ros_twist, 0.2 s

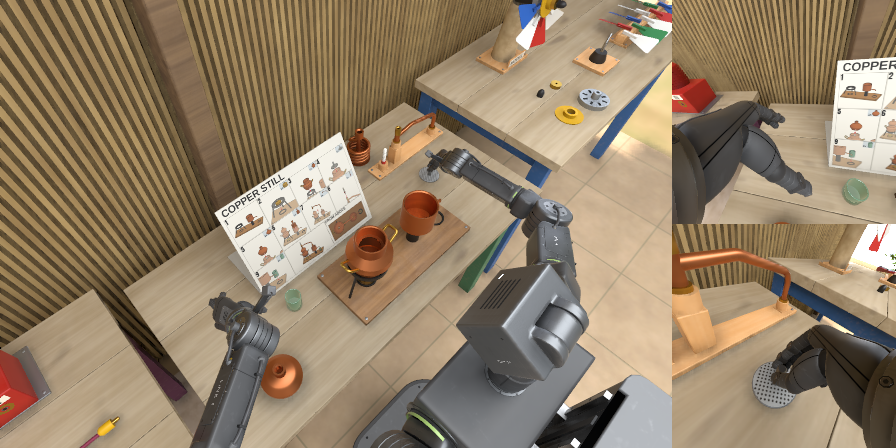R 594 -562 40, 40 15 -90, 34 -94 0, 5, tips 13 29 104, 20 45 105, 6 49 105, -8 34 50, -18 33 45. L 521 220 243, 27 -46 -85, -86 -51 0, 81, tips 12 10 103, 20 -88 105, 5 -89 105, -8 -34 56, -18 -33 50. Base. Camera 95 333 1099, 42 -39 -82, -68 -73 0

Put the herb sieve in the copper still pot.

right_twist: {linear: {x: -0.002, y: -0.002, z: 0.044}, angular: {x: 0.00, y: 0.00, z: 0.00}}
right_gripper: {position: 0.000}
right_thumb: {thumb_x: 0.000, thumb_y: 0.000, thumb_z: 0.000}
right_index: {index_x: 0.000, index_y: 0.000, index_z: 0.000}
right_middle: {middle_x: 0.000, middle_y: 0.000, middle_z: 0.000}
right_ring: {ring_x: 0.000, ring_y: 0.000, ring_z: 0.000}
right_little: {little_x: 0.000, little_y: 0.000, little_z: 0.000}
left_twist: {linear: {x: 0.000, y: 0.000, z: 0.000}, angular: {x: 0.00, y: 0.00, z: 0.00}}
left_gripper: {position: 0.080}
left_thumb: {thumb_x: 0.000, thumb_y: 0.000, thumb_z: 0.000}
left_index: {index_x: 0.000, index_y: 0.000, index_z: 0.000}
left_middle: {middle_x: 0.000, middle_y: 0.000, middle_z: 0.000}
left_ring: {ring_x: 0.000, ring_y: 0.000, ring_z: 0.000}
left_little: {little_x: 0.000, little_y: 0.000, little_z: 0.000}
cmd_vel: {linear: {x: 0.000, y: 0.000}, angular: {z: 0.00}}
